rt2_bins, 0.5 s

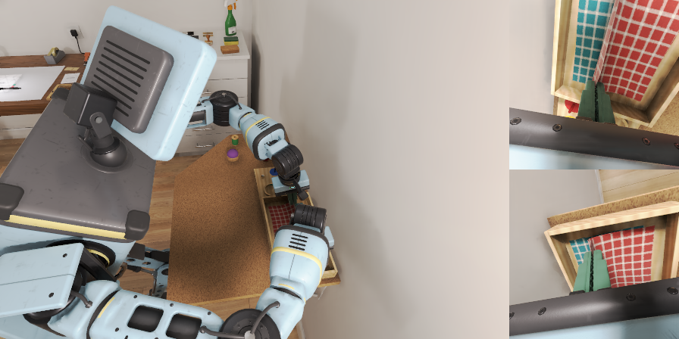R 605 -131 60, 19 1 -98, -98 0 -19, 2. L 603 79 60, 21 1 -98, -98 0 -21, 2. Base. Camera 367 -470 812, 12 68 -72, 99 -15 2

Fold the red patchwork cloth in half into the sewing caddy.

0 142 128 116 127 121 128 253 142 128 116 129 122 127 255 128 128 128
